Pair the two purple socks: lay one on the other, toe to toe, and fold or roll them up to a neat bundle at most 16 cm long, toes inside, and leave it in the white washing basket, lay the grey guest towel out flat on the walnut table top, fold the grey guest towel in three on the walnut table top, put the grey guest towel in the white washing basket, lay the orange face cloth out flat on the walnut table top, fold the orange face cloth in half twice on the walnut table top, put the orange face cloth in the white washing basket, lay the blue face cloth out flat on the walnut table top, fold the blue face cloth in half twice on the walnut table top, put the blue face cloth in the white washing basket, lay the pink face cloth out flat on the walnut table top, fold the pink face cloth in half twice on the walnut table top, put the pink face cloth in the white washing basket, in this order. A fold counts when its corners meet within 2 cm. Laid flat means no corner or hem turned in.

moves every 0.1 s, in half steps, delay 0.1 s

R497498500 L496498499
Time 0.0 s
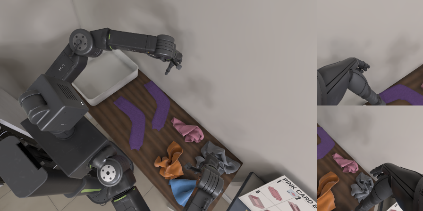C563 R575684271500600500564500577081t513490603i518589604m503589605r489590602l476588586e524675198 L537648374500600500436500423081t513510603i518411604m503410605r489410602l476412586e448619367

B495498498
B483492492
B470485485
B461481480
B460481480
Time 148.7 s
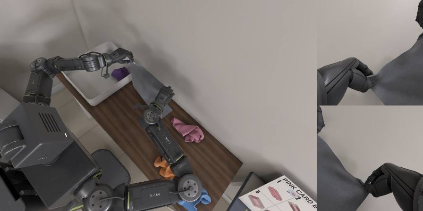C563 R532670352534572561535430563000t513536603i518548605m503546604r489543603l476544592e550667248 L485670397560572536439570463001t511466603i518452605m503453605r490457602l476456592e375683381

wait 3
R501500496
R502500497
R504498498 L504500498 B498501500
R507498500 L507500500 B496502500
R509498502 L509498502 B495502500
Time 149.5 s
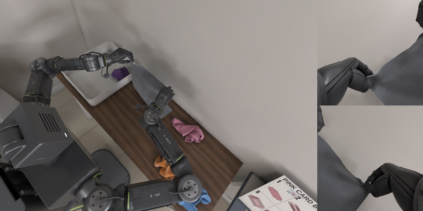C563 R532670352534572561535430563000t513536603i518548605m503546604r489543603l476544592e549667247 L485670397560572536439570463001t511466603i518452605m503453605r490457602l476456592e375684381

R512498504 L512496504 B493503500
R519498505 L519498505 B491504500
R524498506 L524498506 B490505500
R525498507 L524498508500500500500 B489505500
R528498509 L528498509 B488505500
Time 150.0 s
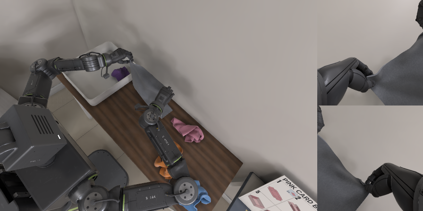C563 R531670352534572561535430563000t513536603i518548605m503546604r489543603l476544592e544668244 L485670397560572536439570463001t511466603i518452605m503453605r490457602l476456592e375685380

R530498510 L530498510e534500506 B487506500
R533498510 L533498510 B486506500
R534498511 L533498510 B486506500
R534500511 L534498511 B486506500
R537500511500500500500 L536498512 B485507500
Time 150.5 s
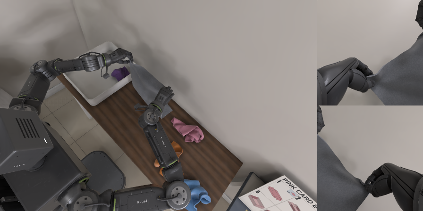C563 R531670352534572561535430563000t513536603i518548605m503546604r489543603l476544592e537668241 L485670397559572536438569463001t511466603i518452605m503453605r490457602l476456592e375686378

R536500512 L536498512 B485507500
R534496511 L533498510 B486507500
R531496512 L533498510 B486506500
R533498510e500492503 L531498512 B486506500
R531498509 L530498510 B487506500
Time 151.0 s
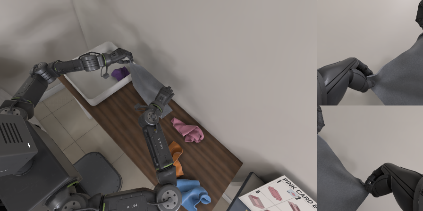C563 R531670352533572561535431563000t513536603i518548605m503546604r489543603l476544592e529668238 L485670397559572536438569463001t511466603i518452605m503453605r490457602l476456592e375686375

R527498508 L527498508 B489505500
R524498508 L524498508 B490504500
R522500507 L522498507 B491504500
R519500505 L519498505 B492504500
R515498504 L515498504 B494503500
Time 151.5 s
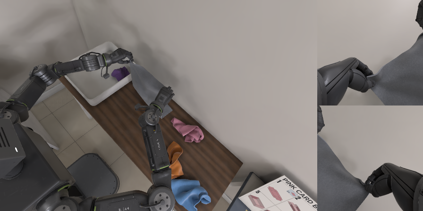C563 R532670352533572561535431563000t513536603i518548605m503546604r489543603l476544592e523667237 L485670397559572536438569463001t511466603i518452605m503453605r490457602l476456592e376686373

R510498503 L510498503 B495502500
hold
R503498500 L503498500
L501498498
hold
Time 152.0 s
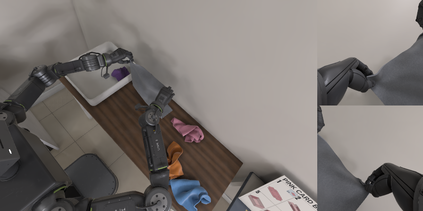C563 R532670352534572561535431563000t513536603i518548605m503546604r489543603l476544592e522667237 L485670397560572536438570463001t511466603i518452605m503453605r490457602l476456592e376686372

hold
hold
hold
hold
hold
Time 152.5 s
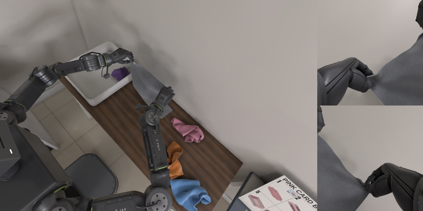C563 R532670352534572561535431563000t513536603i518548605m503546604r489543603l476544592e522667237 L485670397560572536439570463001t511466603i518452605m503453605r490457602l476456592e376686372

hold
hold
hold
hold
hold
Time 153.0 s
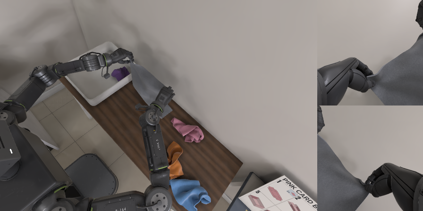C563 R532670352534572561535431563000t513536603i518548605m503546604r489543603l476544592e522667237 L485670397560572536438570463001t511466603i518452605m503453605r490457602l476456592e376686372

hold
R495506494 L495506494
R489514489499500502500 L489514489499500502500
R480530480496500502500 L480530480498500503500
R472544471496500502500 L474544472496500505500
R466554466493500502500 L467554467498500506500
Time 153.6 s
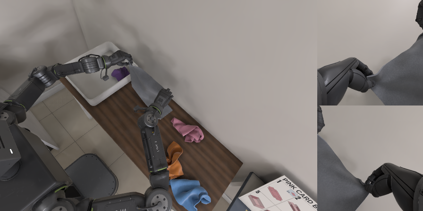C563 R529676349533573559536432564000t513536603i518548605m503546604r489543603l476544592e522669234 L482676393558573535437568462001t511466603i518452605m503453605r490457602l476456592e373689372

R464558465495500504500 L465560463498500506500
R464560465493500502500 L465562463497500508500
R464562462493500502500e500524474 L465562463495500506500
R464560462492500504500e500522474 L465560463495500506500
R464560462494500505500e498522476 L464560462495500506500
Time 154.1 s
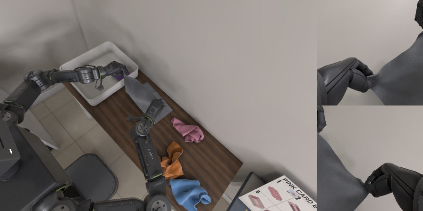C563 R522688341532576556537436567000t513536603i518548605m503546604r489543603l476544592e522675228 L475688386555576533435564460001t511466603i518452605m503453605r490457602l476456592e364695369

R462562464494500505500e497522480 L464562462495500506500
R462562464495500504500 L464562462497502508500
R462562464492500504500 L465564463497502508500
R464562462492500504500 L464562462497500508500
R464562462492500504500 L464564462495500506500
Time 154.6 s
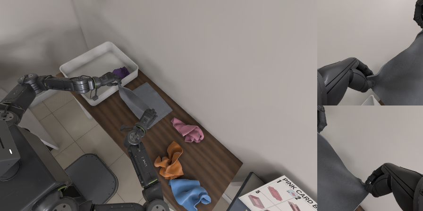C563 R513703333529580552539440570000t513536603i518548605m503546604r489543603l476544592e521681224 L467703378551580531431560459001t511466603i518452605m503453605r490457602l476456592e356700366

R464564462492500504500 L464564462495500506500e465512486
R464564462492500504500 L464564462494500508500
R465562463492500504500 L465562463495500509500
R467560464e494520485 L465558463497500508500
R466558466495500504500e493520487 L466556466497500508500
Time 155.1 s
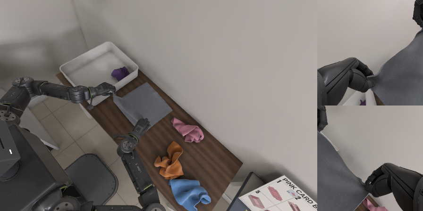C563 R505718324527584548541445573000t513536603i518548605m503546604r489543603l476544592e520687219 L459718369547584528428554457001t511466603i518452605m503453605r490457602l476456592e348703362

R467552467495500504500 L468552466
R467550467494500505500 L470550467496500505500
R469548468492500504500 L470548467496500505500
R469548468 L469548468495500506500
R470546470495498504500 L470546470
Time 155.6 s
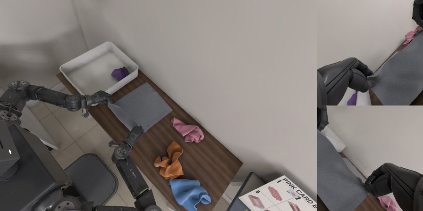C563 R499728318525586544542449575000t513536603i518548605m503546604r489543603l476544592e518692217 L452728363544586526426551455001t511466603i518452605m503453605r490457602l476456592e342706358

R472544471495498504500 L472544471498500506500
R472542471495500504500 L472542471498500506500
R474540472496500502500 L474540472498500506500
R474538472496500502500e492516494 L475538473496500505500
R477534475496500502500e494512495 L477534475
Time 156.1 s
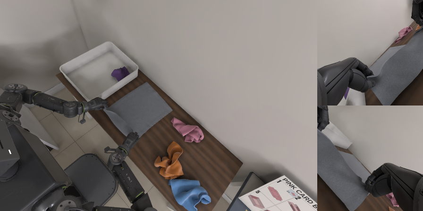C563 R492739311523588541543453577000t513536603i518548605m503546604r489543603l476544592e515697214 L446739356540588524424547454001t511466604i518452605m503453605r490457602l476456592e338708354

R482526481 L480526480498500503500
R487518487 L485516486
L493508492
hold
hold
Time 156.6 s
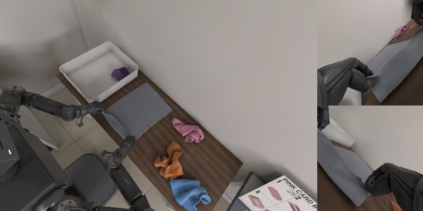C563 R490742309522589540543454578000t513536603i518548605m503546604r489543603l476544592e514698213 L444742354539589523424545454001t511466604i518452605m503453605r490457602l476456592e336708353

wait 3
R495502494499498502500 L495502496500502500500
R490506490 L492508494499504502500
R485514483497496500500 L487514490499506502500
R479520479497492500500 L483520487499508504500
R475524473496490502500 L481524483499508504500
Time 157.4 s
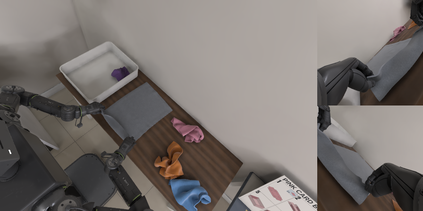C563 R487745306520590539541456580000t513536603i518548605m503546604r489543603l476544592e514699211 L442745352538590521421544457001t511466604i518452605m503453605r490457602l476456592e334707352

R474524472496490502500 L479524481498508503500
R474524472 L479524481499508502500
R472522474499494502500 L479520481499508502500
R474518475499494502500 L479518481
R474516475500494500500e496502489 L481516483500504500500
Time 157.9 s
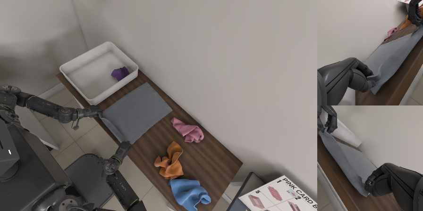C563 R482750301517591539537458583000t513536603i518548605m503546604r489543603l476544592e512701207 L438749348538591518419542460001t511466604i518452605m503453605r490457602l476456592e330706351

R474514475500494500500 L481514483500504500500
R475514476 L481514485500504500500
R477512477 L482512484500504500500e492490501
R477508480500498500500 L484510485e492492501
R482506484 L487506490
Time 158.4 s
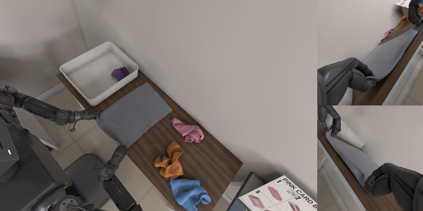C563 R477753296516591539535458584000t513536603i518548605m503546604r489543603l476544592e511702205 L434753345539590517418543463001t511466604i518452605m503453605r490457602l476456592e327704350

R487504487 L490502493
hold
hold
hold
L498500499500502500500
hold
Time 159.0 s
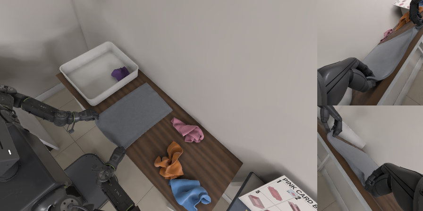C563 R476753295516591539534458584000t513536603i518548605m503546604r489543603l476544592e510702204 L433753344539591517417542463001t511466604i518452605m503453605r490457602l476456592e327704350

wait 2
L501498498
hold
Rt501509496 L500498497t503489496
R497500498t501508497i500494498m501498500 L497500498i499507498m500503499
R496500495t500507498l500501500 L495500496t502491497i499506498
R495500494t500502499i500497499m501500500r500503500l500503500 L494500495t502496499i500503499m500501500r500497500l500497500
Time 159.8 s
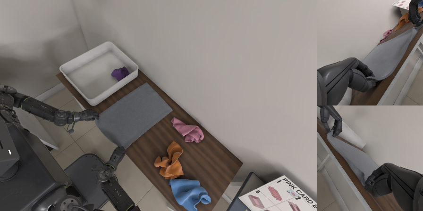C563 R475753295516591539534458584000t513536603i518548605m503546605r489543603l476544592e510703204 L433753344539591517417542463001t511466604i518452605m503453605r490457602l476456592e326703350

R496500495497500500500t499494501i500503500m500504500r500507500l500506500 L494500495500500503500t502504500i500497499m500496500r500493500l499493500
R496500495t499491501i500504500m499505500r501507500l500508500 L494500495499500504500t501506501i500496500m500495501r500491500l500492500
R498498496496500502500t500491501i499504500m499505500r500507500l500507500 Lt501508500i500495500m500495500r500492500l501494500
R501498496496500502500t500493500i499505500m500505500r500507500l500507500 L496498499498500503500t500507500i500495500m500495500r500494500l500494500
R503494500496498502500t500495500i500504500m500504500l500505500 L497494500498500506500t500505500i500496500m500496500r500495500l500494500
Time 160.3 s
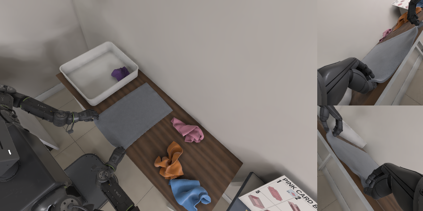C563 R475753294515591537535460585013t513527604i518552605m503552605r489551602l476553592e510702204 L432753343537591516416541463013t512473604i518448605m503448605r490448602l477447592e326703350

R504488501493496502500t500495500i500505500m500505500r500506500l500506500 L500488503497500508500t500505500i500495500m500495500r500495500l500494500
R506480502492494504500t500496500i500504500 L502480504497500508500t500505500i500495500m500495500r500495500l501495500
R509472505492494504500t500496500i500504500m500504500r500504500l500504500 L504472505497500508500m500496500r500496500l500496500
R515468509493496502500t500497500i500503500m500503500r500503500l500503500 L507468508497498508500t500503500i500497500m500497500l500497500
R519466517493500502500 L514466511498496506500
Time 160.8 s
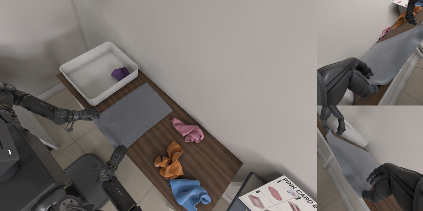C563 R477749295512594533533465588027t512520604i517559605m503559605r489560602l476561592e513698204 L432749345531594514414534462027t512480604i518441605m503440605r490440602l477438592e328700353

R528464526494504501500t500498500 L523464520499494504500r500499500
R534464534496506502500i500501500e518474529 L531464529498492503500
R541462542497510500500 L539462535498488503500
R546462548497512500500 L544462539499486502500
R543464546500512500500 L542464535500488500500
